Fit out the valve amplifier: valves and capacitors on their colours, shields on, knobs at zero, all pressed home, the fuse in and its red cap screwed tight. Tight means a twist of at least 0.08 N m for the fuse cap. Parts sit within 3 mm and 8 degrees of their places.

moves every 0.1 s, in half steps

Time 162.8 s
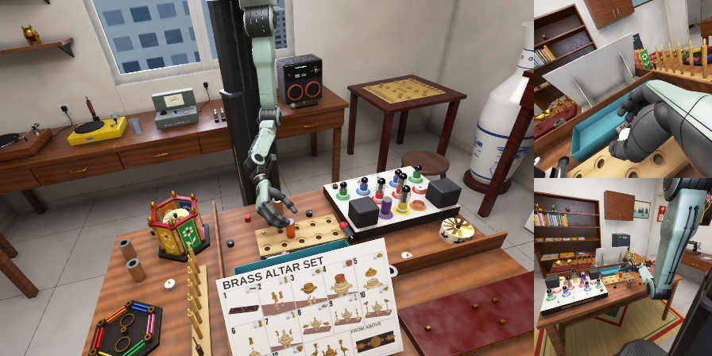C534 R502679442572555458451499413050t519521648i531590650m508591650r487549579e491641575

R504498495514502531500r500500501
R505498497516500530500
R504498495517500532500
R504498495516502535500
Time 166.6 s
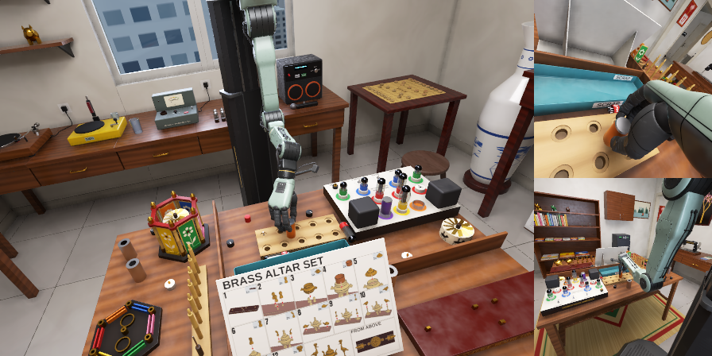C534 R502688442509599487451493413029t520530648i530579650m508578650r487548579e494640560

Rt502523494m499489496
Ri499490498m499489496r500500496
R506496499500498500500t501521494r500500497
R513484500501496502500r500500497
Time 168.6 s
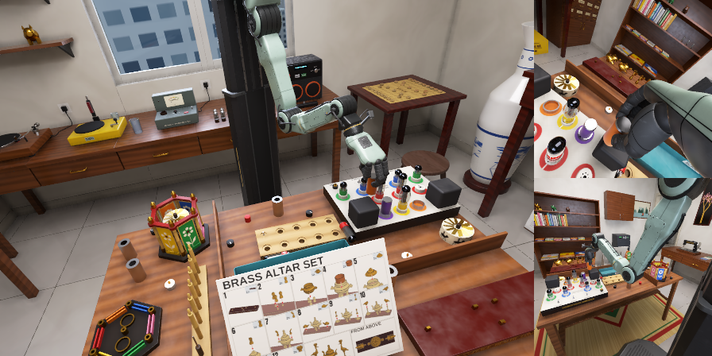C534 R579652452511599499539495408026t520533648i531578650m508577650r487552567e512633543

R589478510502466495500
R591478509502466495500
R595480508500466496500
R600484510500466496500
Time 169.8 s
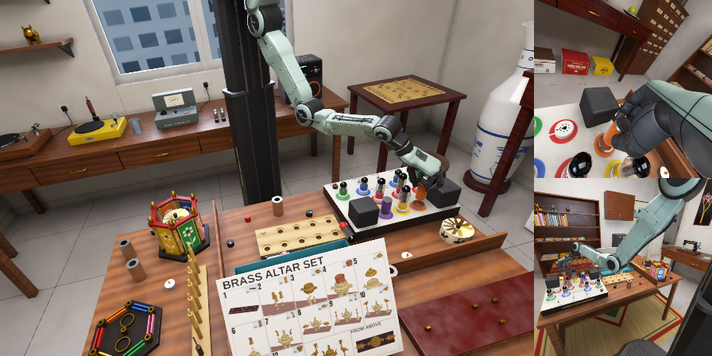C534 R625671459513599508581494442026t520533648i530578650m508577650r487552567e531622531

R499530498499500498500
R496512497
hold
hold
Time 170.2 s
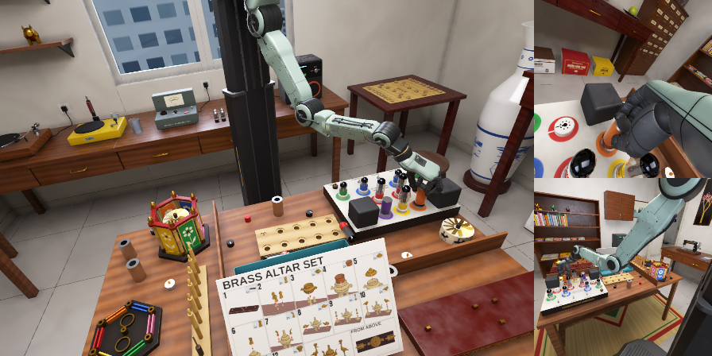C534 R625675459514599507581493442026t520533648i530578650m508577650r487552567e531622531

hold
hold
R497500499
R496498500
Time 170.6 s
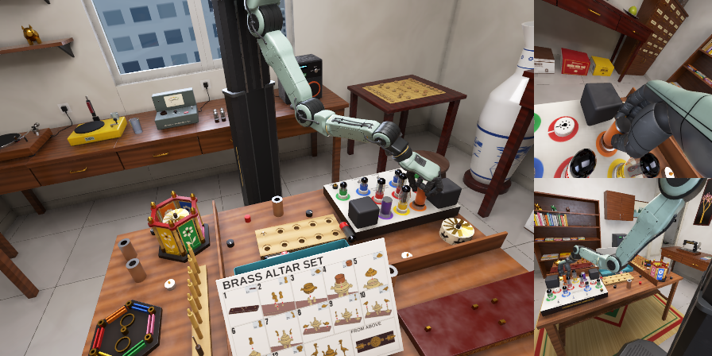C534 R625675459514599507581493442026t520533648i530578650m508577650r487552567e530622531

hold
hold
R495506496502500504500
R495508496505500504500
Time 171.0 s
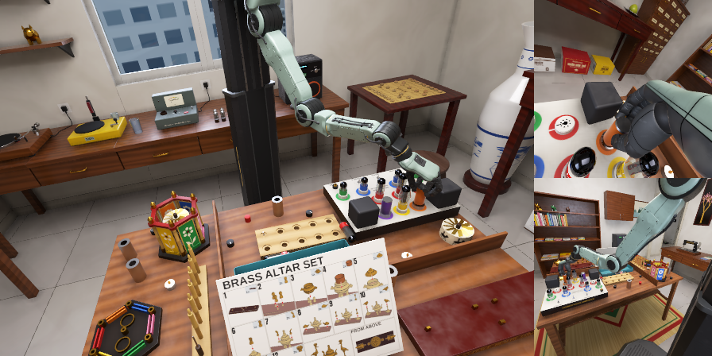C534 R624675459512599508581495442026t520533648i530578650m508577650r487552567e531622531

R497510495504500503500
R498514496
R499516498
R497514499
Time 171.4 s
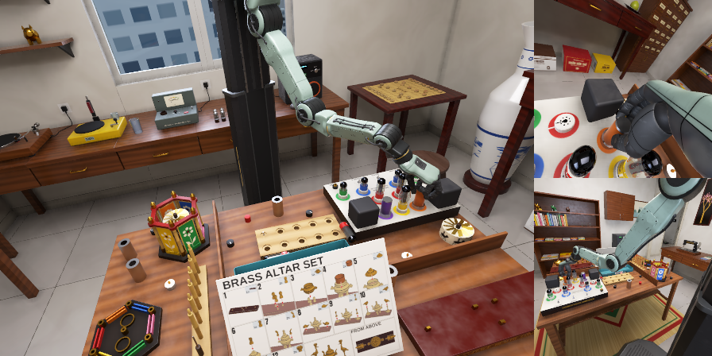C534 R624678458512599509581496442026t520533648i530578650m508577650r487552567e531621530

R497510499
hold
hold
hold
R497516499t503540484i497480493m499480491
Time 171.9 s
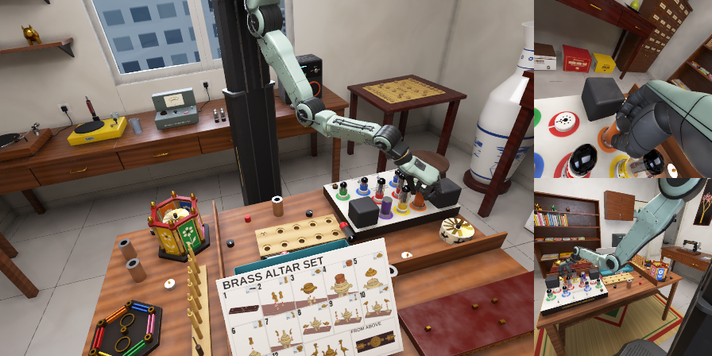C534 R624679458512599509581496442026t520533648i530578650m508577650r487552567e531621530

R499528498t503542482i497478492m499479490
R497530499t504545481i497476492m499477490
R496538500
R497542499t505545480m500477490
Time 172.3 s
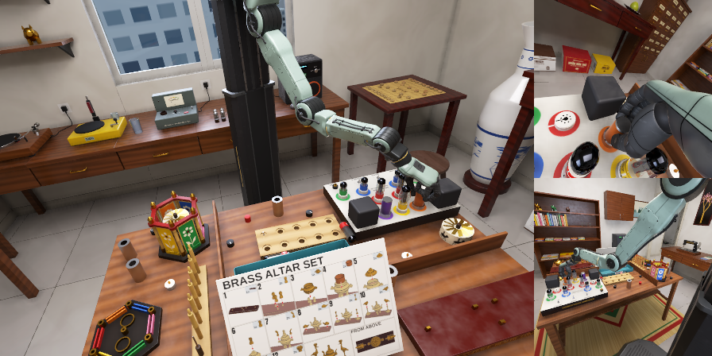C534 R624680458513599509581494442025t520533648i530578650m507575649r487552567e532620529

R499546498
R500548500
R501546502
R503534501
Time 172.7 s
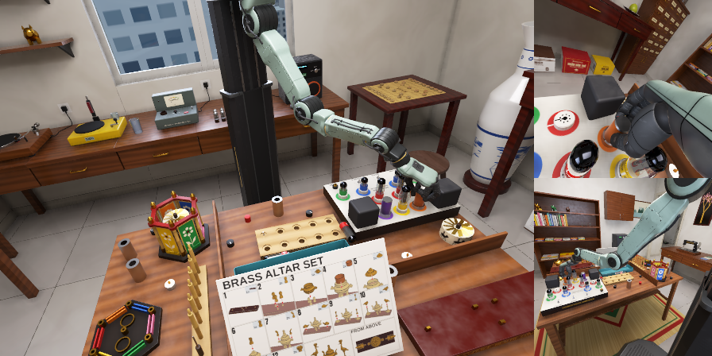C534 R624680458514599508581493442025t522534648i532579650m508576650r487552567e533619529

R503522501
R503516501
R503512501
R500512500
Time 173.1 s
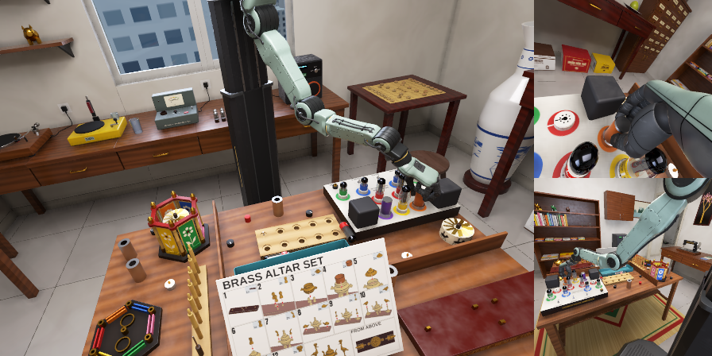C534 R624680458512599508581495442025t521533648i531578650m508575650r487552567e533620529

hold
hold
R497508499t502525493i498488497m499489496
R497506499t500501500i500499500m500499500
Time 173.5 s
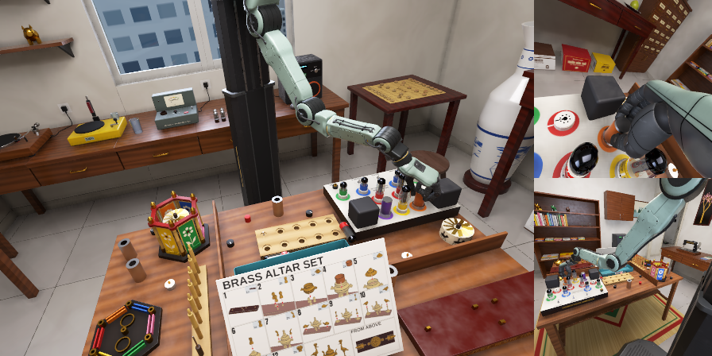C534 R624680458512599509581495442025t521532648i531577650m508575650r487552567e532621530

R497506499t500499500i500501500m500501500
R497504499
Rt500501500i500501500m500501500
R498500501t500500499i500501500m500501500
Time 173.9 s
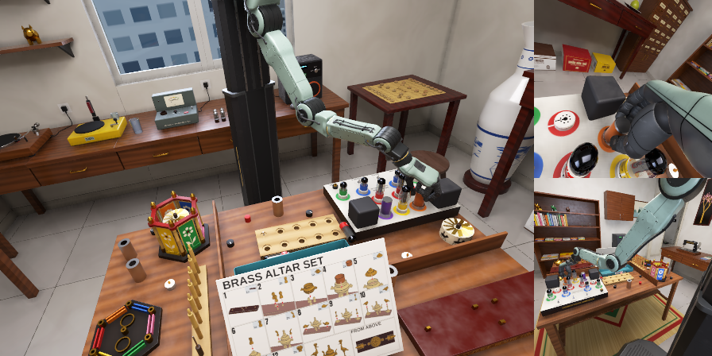C534 R624680458512599509581496442030t521530649i531579650m508577650r487552567e531621530

R498486501t500496500i500505500m500505500r500500501
R497470499t500494499i499509499m500511499r500498505
R488444495500506500500t499493500i499511500m500514499r500498506
R475424491501512502500i499506500m500508500r500499506
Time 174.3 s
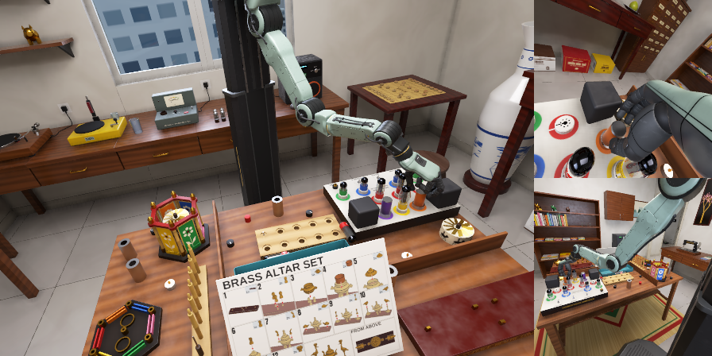C534 R623672458512599509580496440044t521524648i531588650m508587649r487550571e531622531

R459426486502518504500i500501500r500499507
R443442483500526504500t499500500i500499500m500499500r500499506
R432470479500532504500m500499500r500498505
R427494478501534506500
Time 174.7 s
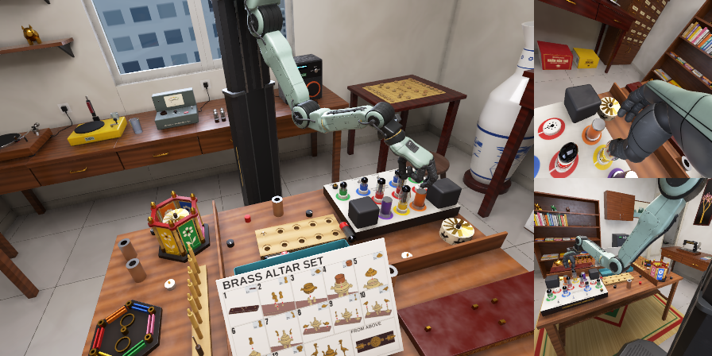C534 R612659455511599507568497426048t520523648i531589650m508590650r487549579e526625533

R426506476501536506500
R426514476500536504500
R424516477500536504500
R424516477500536504500
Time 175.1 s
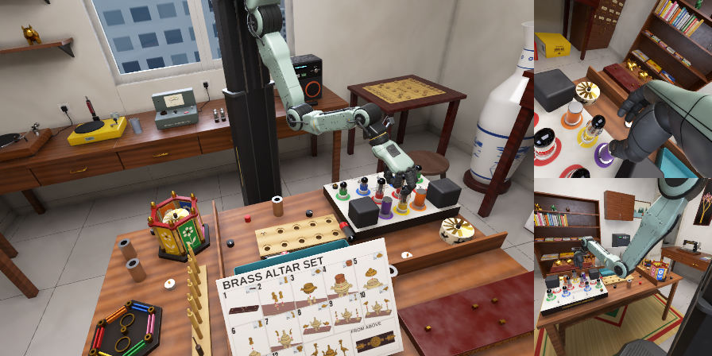C534 R596661450510599504545499411048t520523648i531589650m508590650r487548579e521629537

R425516479500536504500
R424516477500538504500
R424516477500538504500
R426516476497536504500
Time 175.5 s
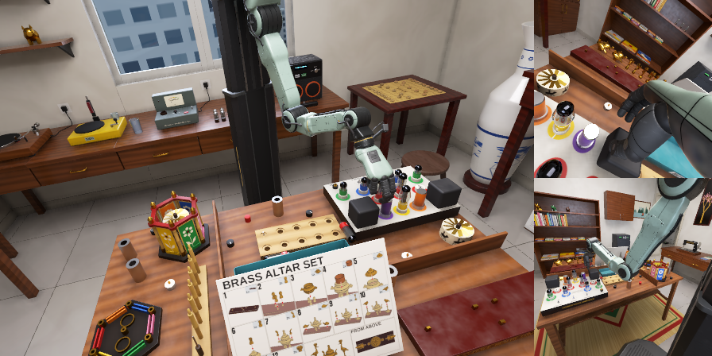C534 R579664445508600502518500402048t520523648i531589650m508590650r487548579e516631540

R424518477497536504500
R424516477499536503500
R427514478499536503500
R427516478499536503500
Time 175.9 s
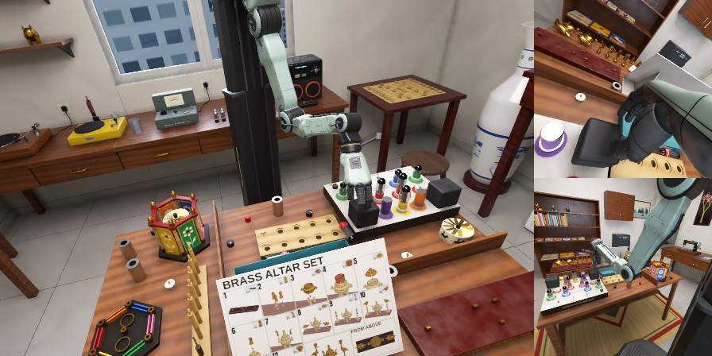C534 R562667440507600498490499401048t520523648i531589650m508590650r487548579e512633541

R427520478499536503500
R426524476497536504500
R427526478497536504500
R427526478498536501500
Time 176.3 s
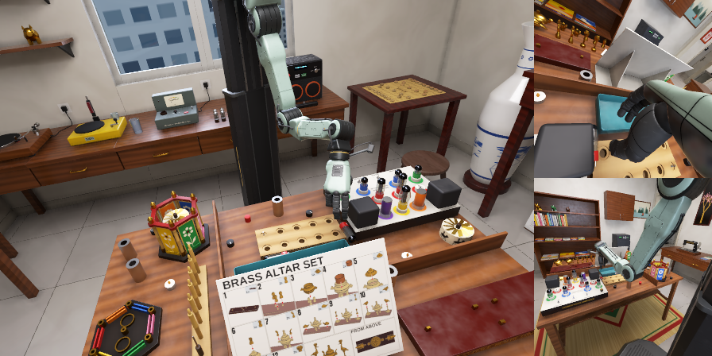C534 R546671435504600495463497407048t520523648i531589650m508590650r487548579e510633541

R427526478498536501500
R424528477496536502500
R427528478496536502500
R427528478497536499500
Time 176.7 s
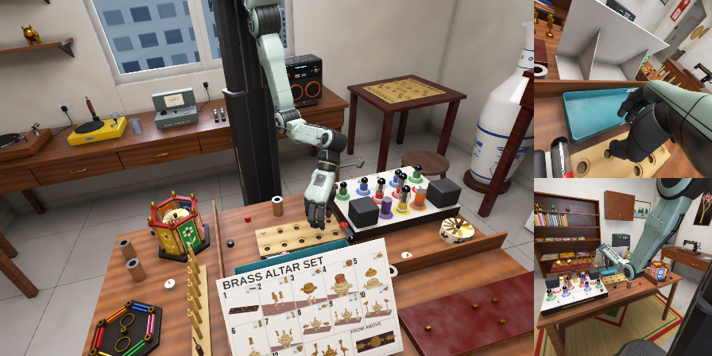C534 R530676430503600492438496421048t520523648i531589650m508590650r487548579e508632538

R427528478497536499500
R427528478497536499500
R426526476496536500500
R427528478496536500500
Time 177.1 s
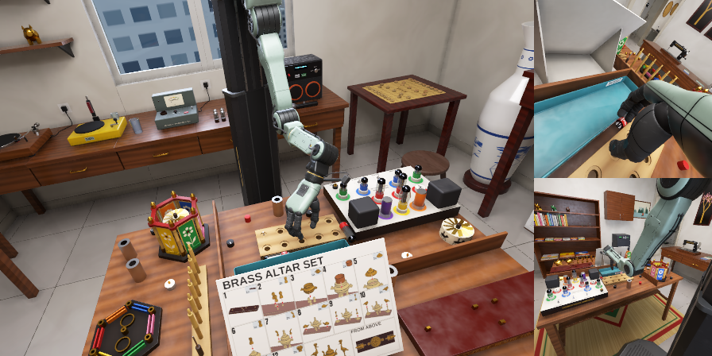C534 R513682425501599489419495442048t520523648i531589650m508590650r487548579e506630533

R427526478497536499500
R427526478497534499500
R429526477497534499500
R435526480497532499500
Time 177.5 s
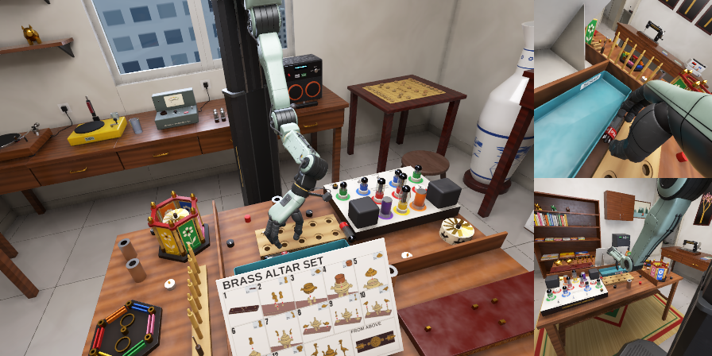C534 R497687421500599487406495466048t520523648i531589650m508590650r487548579e503626525

R453518484497524499500
R471512488497514499500
R487508493498506501500
hold
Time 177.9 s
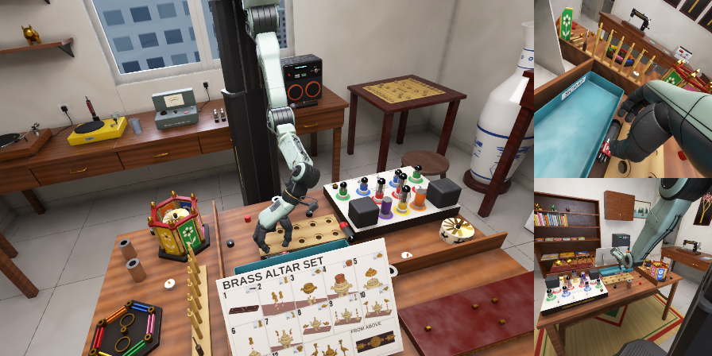C534 R489690419499599485402496478048t520523648i531589650m508590650r487548579e502624520

hold
hold
hold
hold
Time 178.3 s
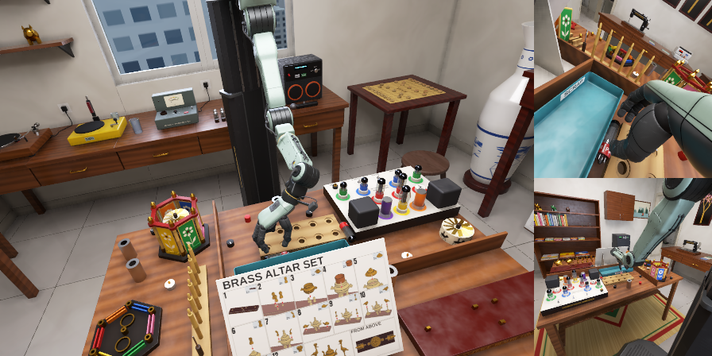C534 R489689419499599485402495478048t520523648i531589650m508590650r487548579e503623520

R507506496
R507508496
R506508494
hold
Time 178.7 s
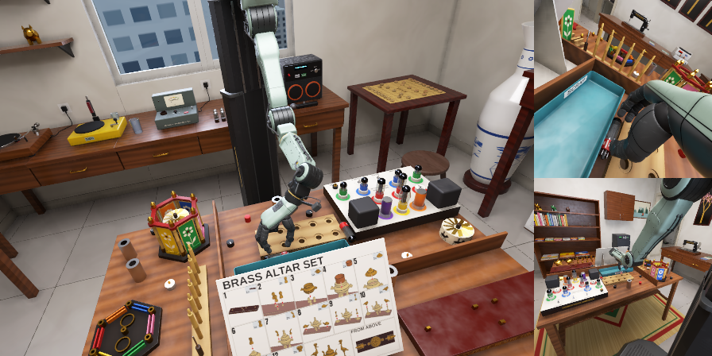C534 R491690419498599485403495478048t520523648i531589650m508590650r487548579e504623519

hold
R496504497
hold
hold
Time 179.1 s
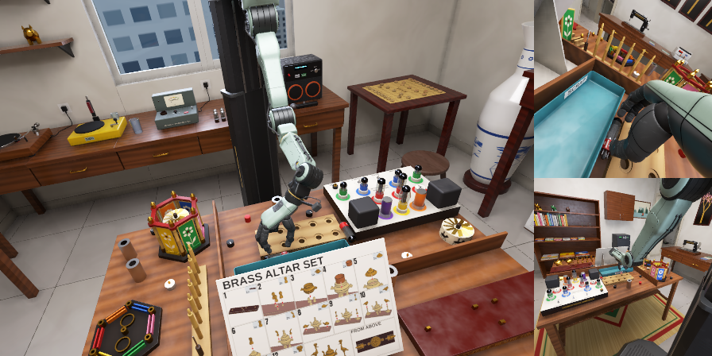C534 R491690418498599485403495478048t520523648i531589650m508590650r487548579e503623519

Rt500497501i500504501m500496498
Rt500487502i497516502m499481487
Rt500474501i493525501m498467466
Rt500470499i492528498m499470454
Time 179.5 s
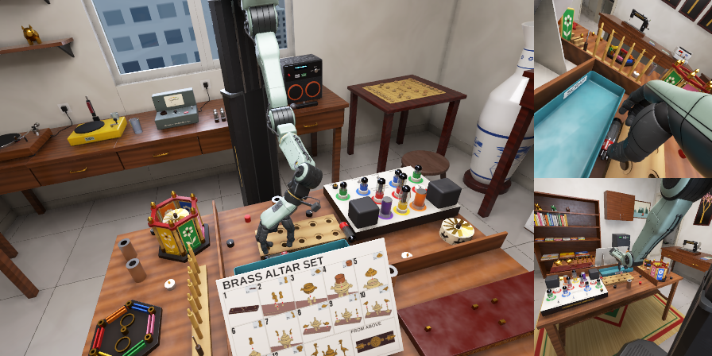C534 R490690419498599485402495478058t519511650i528604652m507570636r487548579e503623520

Rt500476497i493521496m500482459
Ri497511497m501495477
Ri497504499m501499488
Rm501500493
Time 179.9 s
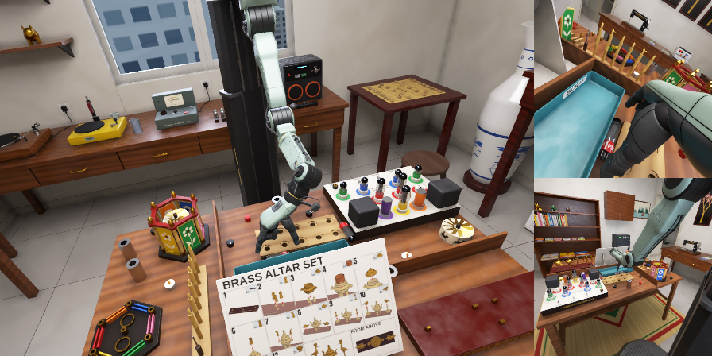C534 R490690419498599485403495478083t519487647i521625648m507553594r487548579e504623519

hold
R500506496t500504501i499496501
R495516496501500497500t500503501i500497501
R491526496
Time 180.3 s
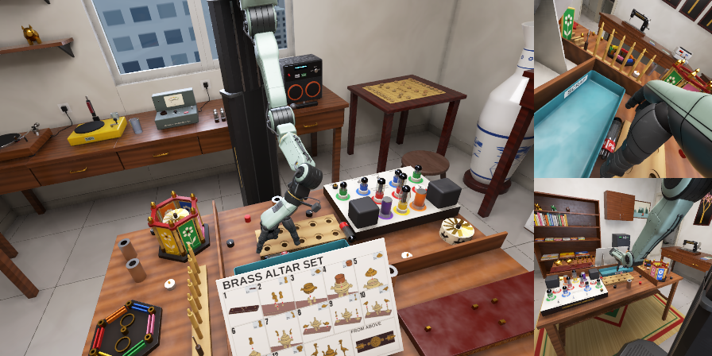C534 R490691418499599485403496478079t519489648i520622649m508553590r487548579e503623519

R491538496
R495548496
R500546496
R500540496
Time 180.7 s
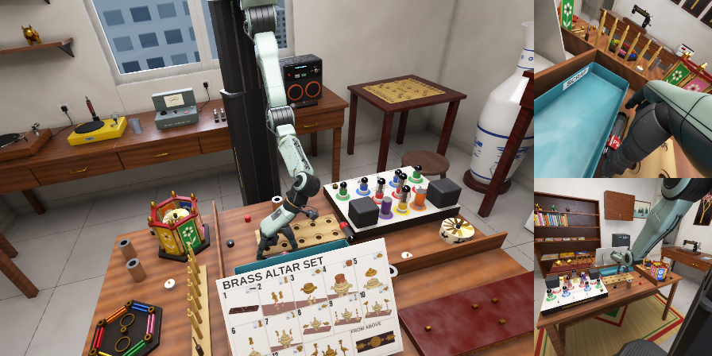C534 R489699418499599485402496478079t519490648i520622649m508553590r487548579e503621517

R501532497
R501524497
hold
hold
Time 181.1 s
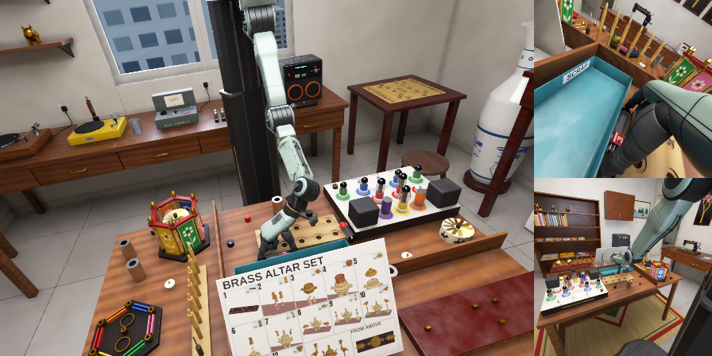C534 R489704419499599485402496478079t519490648i520622649m508553590r487548579e504620515

R502506495
hold
hold
Rt500503501i499497501
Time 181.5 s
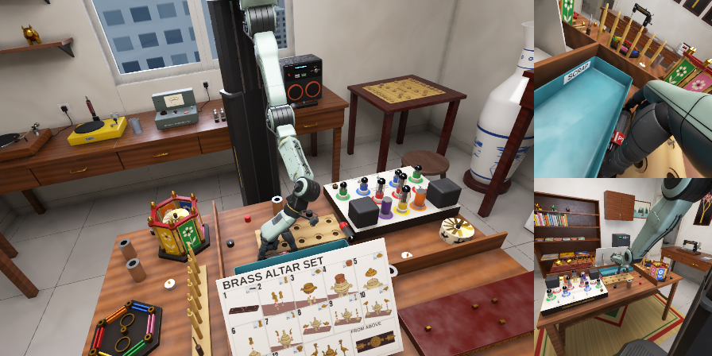C534 R489704418499599485402496478079t519490648i520622649m508553590r487548579e504620515

Rt500507501i499494501
Rt500506500i500494500
hold
Ri500497500
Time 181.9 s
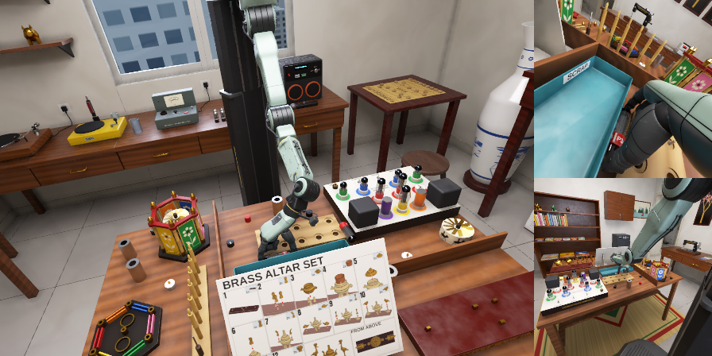C534 R489704418499599485402496478070t519496648i520616650m508553590r487548579e504620515

Rt500502501i500498501
Rt500507502i500493502m500500497r500501497
Rt500511502i500490502m500499496r500500496
hold
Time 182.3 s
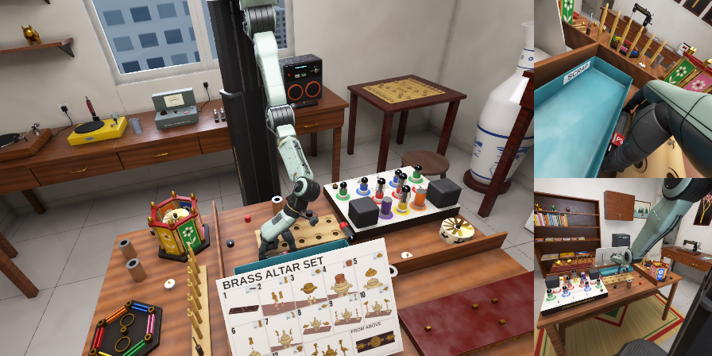C534 R489704418499599485402496478067t519497649i519614651m508552587r487548576e504620515

R503502496t500510501m500500496r500500497
R503498496i501490501m500500496r500500497
R500490496m500500496r500500497
R500482496m500500496r500501497
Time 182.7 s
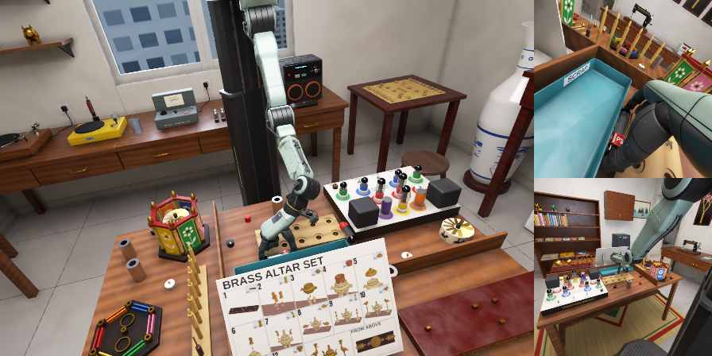C534 R489701418499599485402496478067t519497649i520613651m508552582r487548573e504621516

R500472496m500500496r500501497
R501464497
R501466497i500491501m500500497r500501497
R501472497
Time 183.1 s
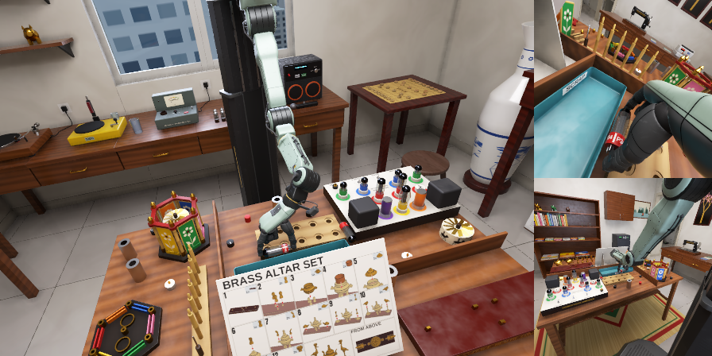C534 R489693418500599485402496478067t519497649i520613650m508552578r487550569e503623519

R500484496m500501498r500501498
Rr500501498
hold
hold
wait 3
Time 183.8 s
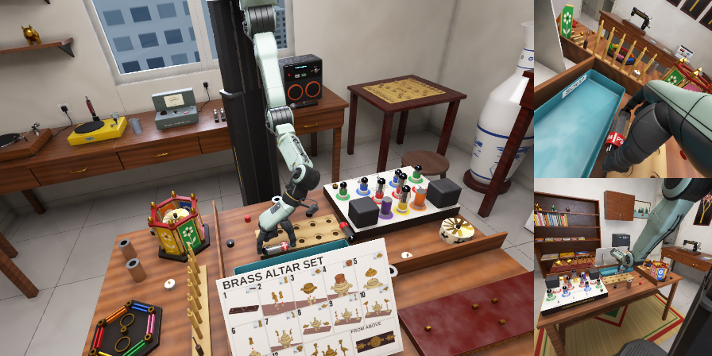C534 R489691418499599485402496478067t519497649i519614650m508553576r487551567e503623519

R496504497
hold
R498504496
hold
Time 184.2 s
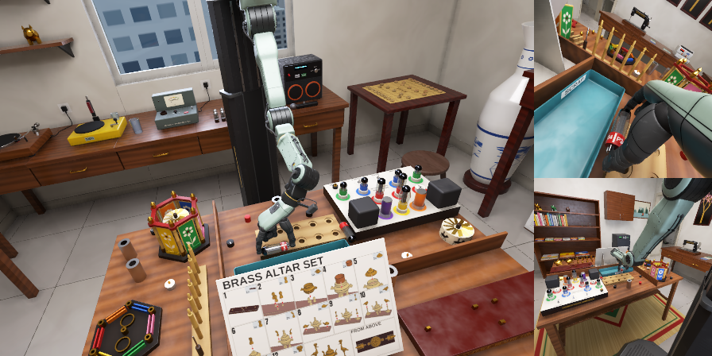C534 R489691418499599485402496478067t519497649i519614650m508553576r487551567e503623519

hold
R506504524500502500500
R512504553
R514508565
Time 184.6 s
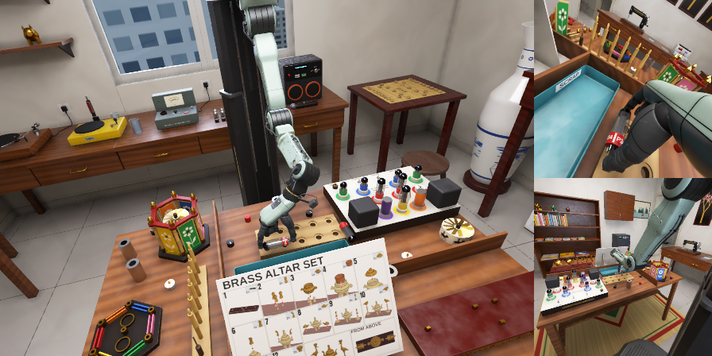C534 R490691426499599485402496479067t519497649i519614650m508553576r487551567e502627525

R513512563500502500500
R512520561
R511524555502502499500
R506524533
